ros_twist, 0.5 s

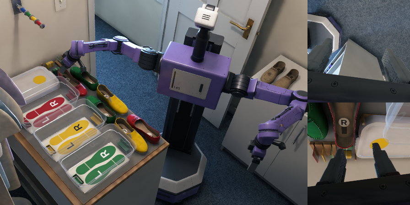R 172 -685 948, -9 -47 -88, 98 -18 0, 50. L 418 379 980, 0 0 -100, 100 0 0, 94. Base. Camera 1414 84 2204, -68 -13 -72, -30 95 11

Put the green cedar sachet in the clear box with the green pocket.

right_twist: {linear: {x: -0.081, y: -0.099, z: -0.059}, angular: {x: -0.01, y: -0.01, z: -0.47}}
right_gripper: {position: 0.050}
left_twist: {linear: {x: 0.000, y: 0.000, z: 0.000}, angular: {x: 0.00, y: 0.00, z: 0.00}}
left_gripper: {position: 0.094}
cmd_vel: {linear: {x: 0.000, y: 0.000}, angular: {z: 0.000}}
